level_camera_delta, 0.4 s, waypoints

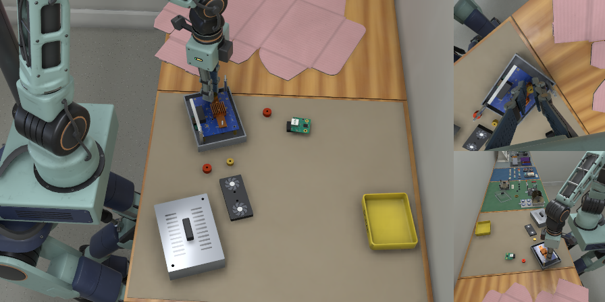R -49 1114 934, 0 100 0, 39 0 92, 14. Base. Camera 1176, -1 82 57, 100 1 0

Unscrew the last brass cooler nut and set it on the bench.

R502484499500501500486 B500500500
